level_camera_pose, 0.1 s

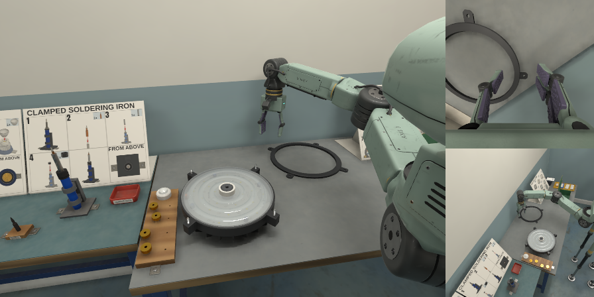R 186 378 850, -1 100 -2, -84 0 55, 64. Base. Camera 493, -2 47 88, 100 4 0
R547595462499600498416500555064 B500500500

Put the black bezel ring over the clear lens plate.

R551601472500600500419500559064
